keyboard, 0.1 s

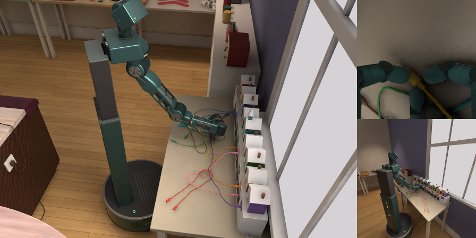R 247 1301 1363, -4 83 56, 5 56 -83, 21, tips 0 -19 136, 16 10 137, -16 9 136. Base. Camera 1309, 1 67 74, 100 -2 0

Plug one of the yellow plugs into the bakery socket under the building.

> a2 f1 e1 x5 thumb 0 2 0 index -2 -2 0 middle 2 -1 0
